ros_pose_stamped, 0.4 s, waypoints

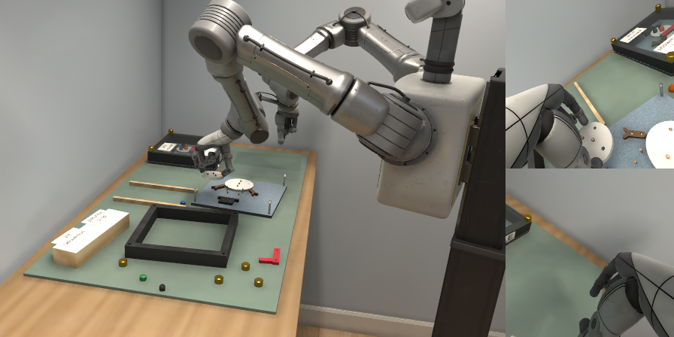R 538 -264 121, 0 0 -100, 27 -96 0, 21, tips 15 25 122, 17 77 124, 7 47 80, -11 44 71. L 606 46 89, -2 -9 -100, -98 -19 4, 33, tips 14 -17 125, 16 -84 125, 7 -48 68, -11 -47 60. Base. Camera -131 1250 635, 42 -84 -35, -88 -47 6
right_pose: {position: {x: 0.5379, y: -0.2642, z: 0.1208}, orientation: {x: -0.990, y: -0.138, z: 0.000, w: 0.001}}
right_gripper: {position: 0.0209}
right_thumb: {thumb_x: 0.0154, thumb_y: 0.0246, thumb_z: 0.1222}
right_index: {index_x: 0.0170, index_y: 0.0767, index_z: 0.1238}
right_middle: {middle_x: 0.0068, middle_y: 0.0468, middle_z: 0.0801}
right_ring: {ring_x: -0.0107, ring_y: 0.0438, ring_z: 0.0714}
left_pose: {position: {x: 0.6058, y: 0.0458, z: 0.0895}, orientation: {x: 0.772, y: -0.634, z: 0.022, w: 0.042}}
left_gripper: {position: 0.0331}
left_thumb: {thumb_x: 0.0138, thumb_y: -0.0167, thumb_z: 0.1255}
left_index: {index_x: 0.0159, index_y: -0.0840, index_z: 0.1249}
left_middle: {middle_x: 0.0067, middle_y: -0.0482, middle_z: 0.0680}
left_ring: {ring_x: -0.0113, ring_y: -0.0466, ring_z: 0.0604}
base: {forward: 0.0000, left: 0.0000, turn_left: 0.000}

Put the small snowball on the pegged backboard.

right_pose: {position: {x: 0.5383, y: -0.2649, z: 0.1201}, orientation: {x: -0.990, y: -0.138, z: 0.000, w: 0.002}}
right_gripper: {position: 0.0210}
right_thumb: {thumb_x: 0.0159, thumb_y: 0.0245, thumb_z: 0.1222}
right_index: {index_x: 0.0172, index_y: 0.0765, index_z: 0.1238}
right_middle: {middle_x: 0.0068, middle_y: 0.0467, middle_z: 0.0799}
right_ring: {ring_x: -0.0107, ring_y: 0.0438, ring_z: 0.0715}
left_pose: {position: {x: 0.5627, y: 0.0127, z: 0.0571}, orientation: {x: 0.787, y: -0.614, z: 0.055, w: 0.035}}
left_gripper: {position: 0.0182}
left_thumb: {thumb_x: 0.0149, thumb_y: -0.0270, thumb_z: 0.1238}
left_index: {index_x: 0.0168, index_y: -0.0748, index_z: 0.1229}
left_middle: {middle_x: 0.0067, middle_y: -0.0482, middle_z: 0.0679}
left_ring: {ring_x: -0.0112, ring_y: -0.0466, ring_z: 0.0604}
base: {forward: 0.0000, left: 0.0001, turn_left: 0.001}
